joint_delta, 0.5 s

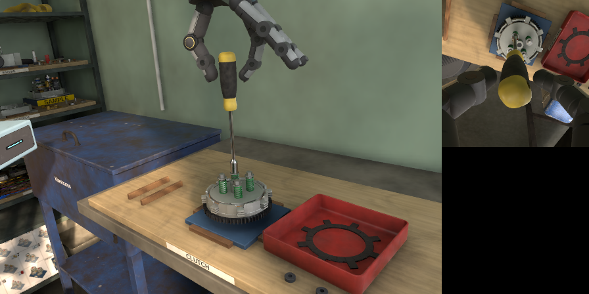R joints 0 20 4 97 -2 63 26, 697 26 307, 0 0 -100, 93 -38 0, 42, tips 0 -34 175, 30 122 159, 0 31 178, -30 124 157. Torso joints 497. Camera 723 -590 371, -7 94 -32, 100 5 -7

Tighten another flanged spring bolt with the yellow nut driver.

R567502585502469498026501t500500500i500503497m500500500r500499501
